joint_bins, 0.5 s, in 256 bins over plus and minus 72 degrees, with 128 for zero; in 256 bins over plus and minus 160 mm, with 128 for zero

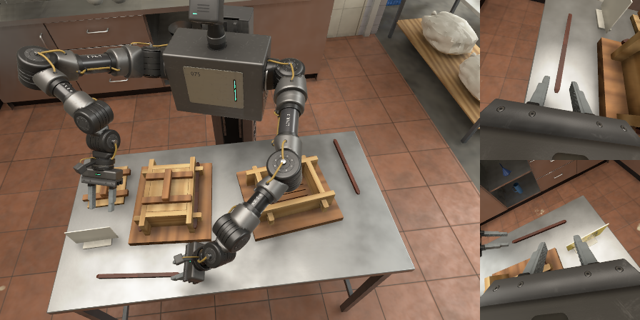R joints 122 37 -121 120 -57 -28 -15, 614 -249 1002, 71 3 -71, 4 -100 0, 53. L joints 84 10 -98 48 -40 28 -118, 718 3 856, 16 -70 -69, -97 -22 0, 40. Torso joints 660. Base. Camera 970 298 1849, -58 -15 -80, -21 98 -3

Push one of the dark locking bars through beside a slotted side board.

128 128 128 128 128 128 128 122 125 124 126 121 131 130 126 92 128 128 128 128
